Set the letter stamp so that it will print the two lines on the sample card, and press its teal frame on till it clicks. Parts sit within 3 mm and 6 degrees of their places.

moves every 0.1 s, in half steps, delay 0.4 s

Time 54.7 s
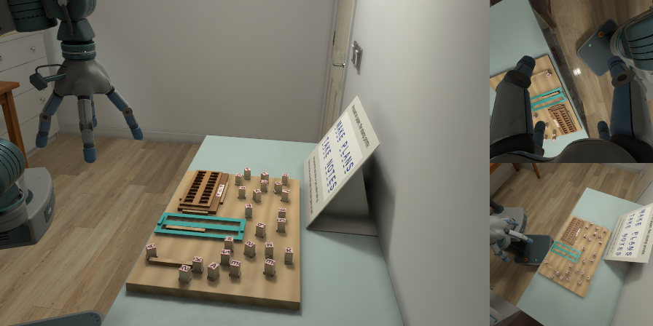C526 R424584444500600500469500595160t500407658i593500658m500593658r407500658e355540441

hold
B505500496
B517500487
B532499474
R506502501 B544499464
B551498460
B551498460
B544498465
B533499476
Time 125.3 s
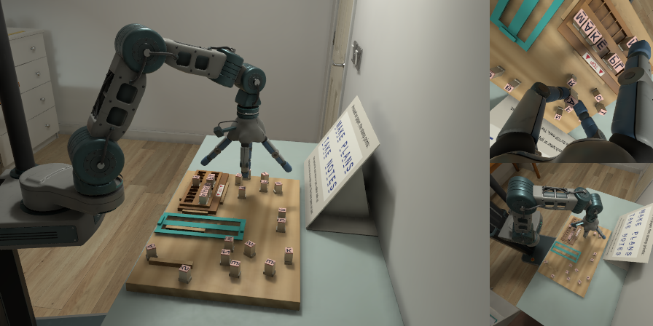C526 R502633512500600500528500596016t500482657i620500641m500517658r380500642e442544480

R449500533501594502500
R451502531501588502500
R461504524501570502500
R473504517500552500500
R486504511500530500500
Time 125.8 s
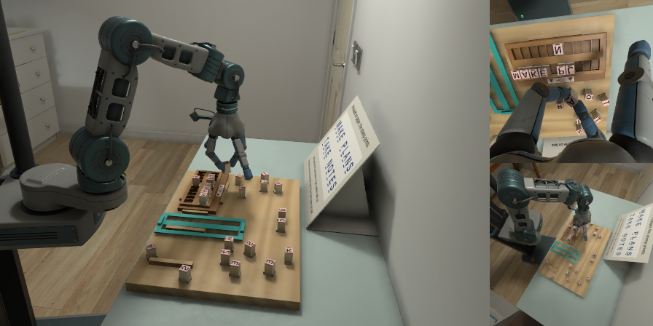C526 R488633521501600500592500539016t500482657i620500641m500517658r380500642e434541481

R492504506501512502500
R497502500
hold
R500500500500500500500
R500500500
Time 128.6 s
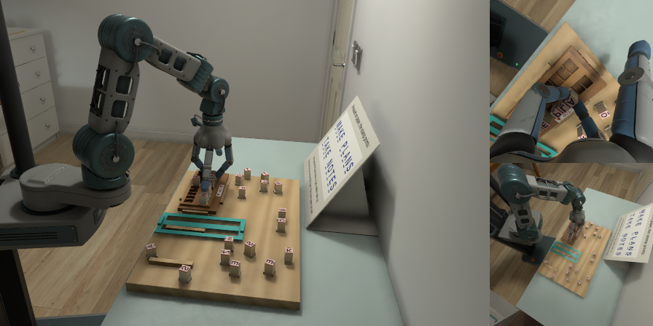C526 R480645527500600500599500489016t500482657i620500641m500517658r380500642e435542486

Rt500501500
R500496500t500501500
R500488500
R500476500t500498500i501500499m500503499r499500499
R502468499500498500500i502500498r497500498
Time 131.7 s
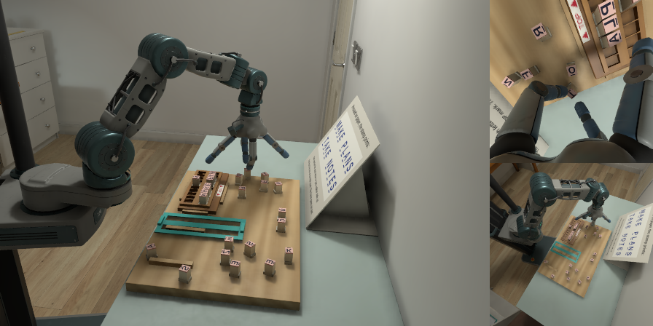C526 R507641540500600500477500597025t500478657i624500638m500522657r376500638e453553498

R499518498
R500512500t500505500m500495500
hold
Rt500505500m500495500
Rt500505500m500495500
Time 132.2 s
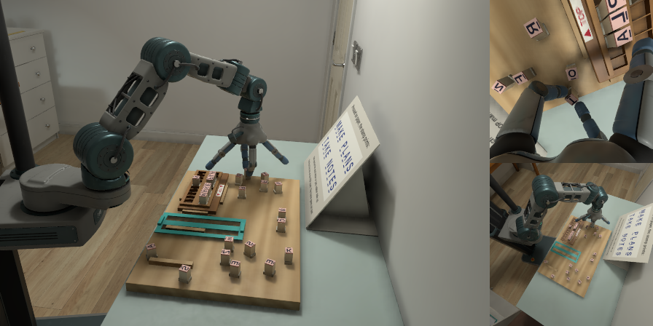C526 R507648540500600500477500597025t500478657i624500638m500522657r376500638e454555499

Rt500501499m500498499
Rt500501499i497500502m500498498r502500501
R500498500i496500504r502500502
R498484501r503500503
R498468501i497500503m500498499r504500504
R498450497500502500500r503500502
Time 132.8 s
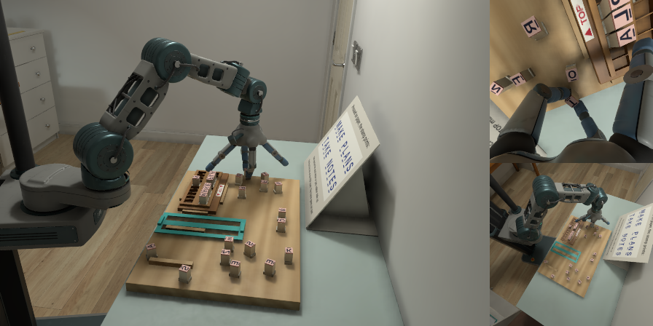C526 R507648540500600500477500597016t500483658i624500638m500518658r376500638e454556499

R494442492500508500500i500500499r501500500
R482446479500526500500
R466458461500546500500i499500501
R447476439498570501500
R434492425498588501500
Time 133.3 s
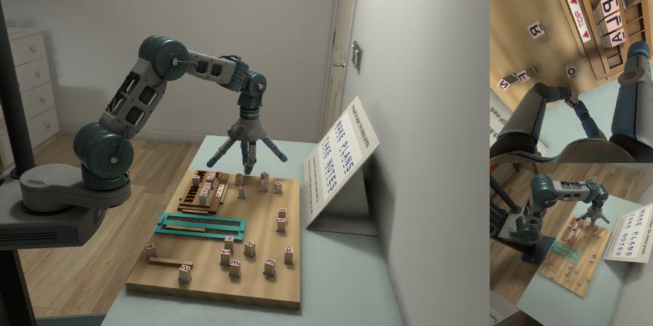C526 R507641539500600500478500598016t500483657i619500643m500518657r380500642e451552497

R426500418501598502500
R423500413501604502500i502500498
R422500411500606503500
R422500411500604503500
R424502414500600503500i498500501e428488427
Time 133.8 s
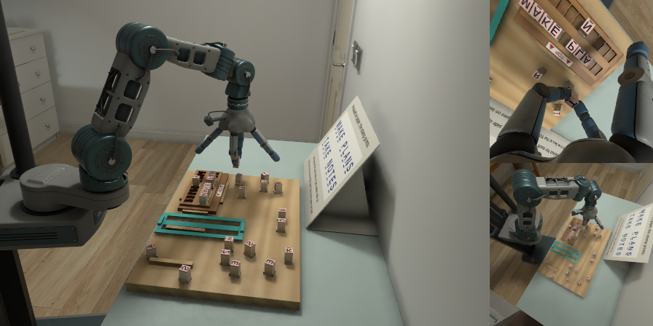C526 R494633525501600500535500594016t500483657i618500643m500518657r380500642e437543483

R429502418500596503500e431492431
R443504433500578503500
R458506454500558503500
R475506474498532501500
R490502487500514500500
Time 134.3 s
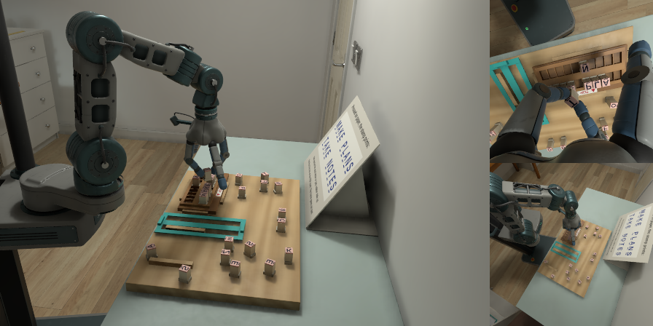C526 R474634503501600500597499526016t500483657i619500642m500518657r380500642e418538463

R498500497
hold
hold
R500500500
hold
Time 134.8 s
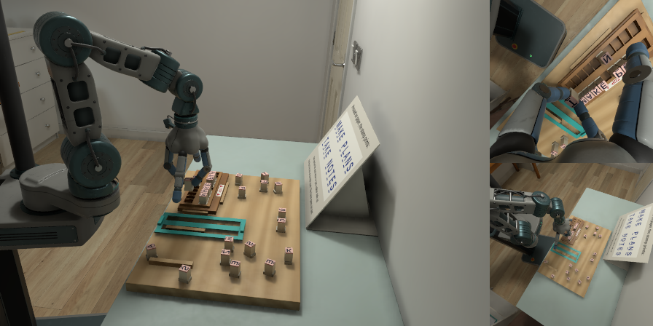C526 R466635494501600500599499489016t500483657i617500643m500518657r380500642e411538458

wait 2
R497508500
R496516501
R497524500
R500528500
R500528500
R500526500
R500520500
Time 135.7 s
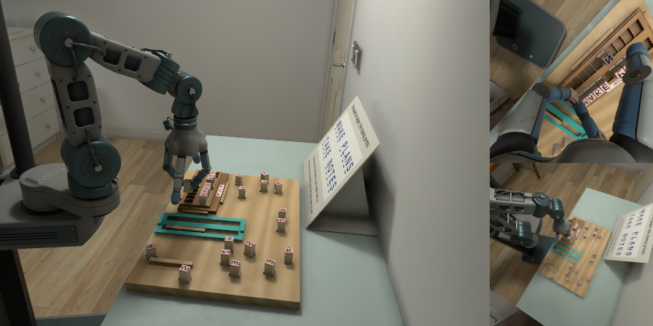C526 R465637494500600500599500489016t500483657i617500643m500518657r380500642e412538459

R500514500e513500498
R499510498500500500500e511500494
R497508500e508502497
R498504501
R498502501
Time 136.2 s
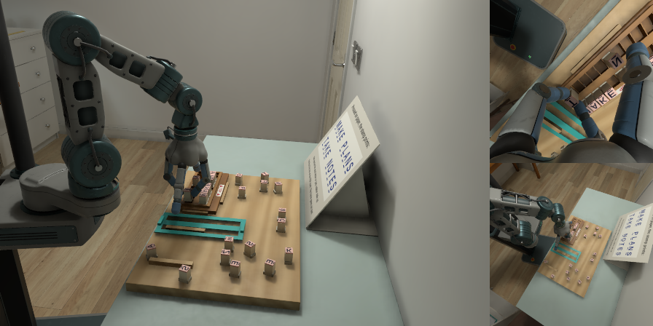C526 R465644494500600500599500489016t500483657i617500643m500518657r380500642e416538461

hold
hold
Rm500499500
Rt500499500m500499500
R500496500t500498500m500502500
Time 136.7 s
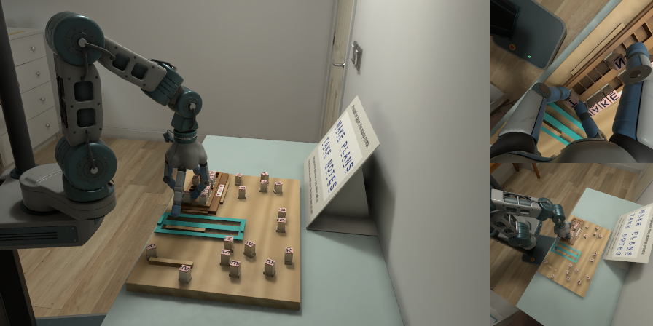C526 R465645494500600500599500489016t500483657i617500643m500518657r380500642e416538460

R500488500
R500478500
R500468497t500497500i502500499m500502500r499500499
R502466486500502500500i504500497r498500498
R505472469500504500500i505500496r497500497
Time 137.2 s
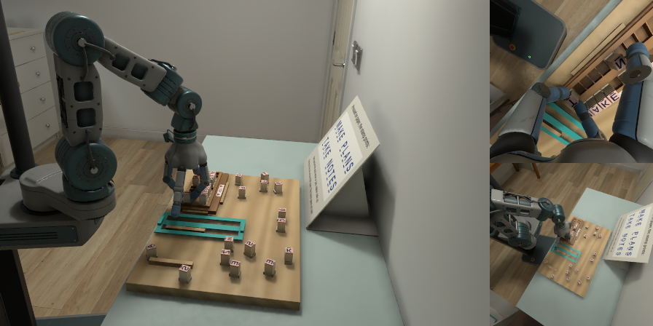C526 R465644494500600500599500489019t500481657i617500643m500519657r380500642e416538460

R507484442500506500500r497500497
R512494412500508500500i503500497
R514498388498510501500
R514500375498512501500
R515500369500514500500
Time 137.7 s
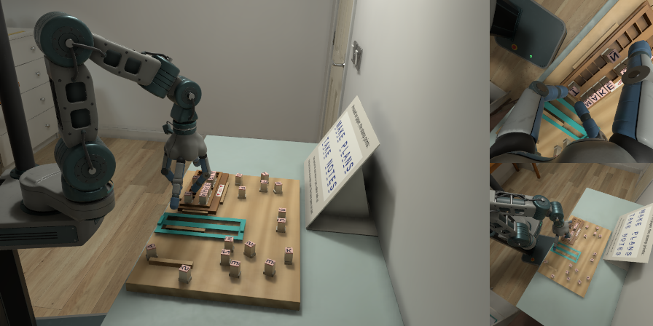C526 R466637489500600500599500487024t500478657i621500640m500521657r378500640e410538455

R515500366500514500500
R515500366497514500500
R515500369497514500500
R515502376499512498500
R515508389499512498500
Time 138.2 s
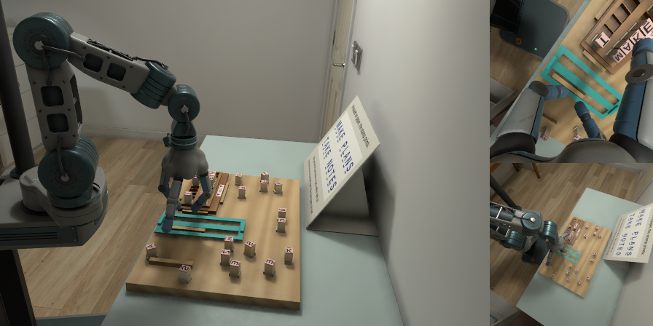C526 R469637458500600501597500477024t500478657i624500638m500521657r376500638e406538449

R511514414497510500500
R508518444
R505518469
R503514488499502498500
R502508499
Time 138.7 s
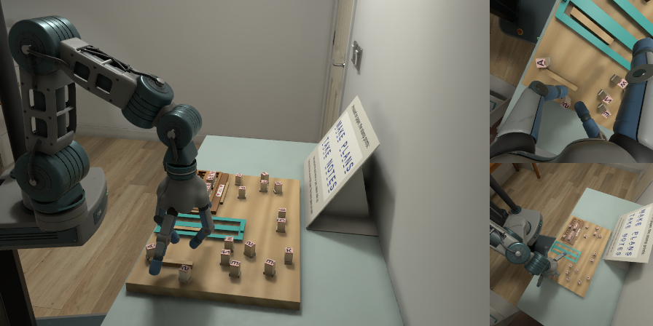C526 R473638426500600501594500466024t500478657i624500638m500521657r376500638e412539442

R500504503
hold
hold
hold
R500500500
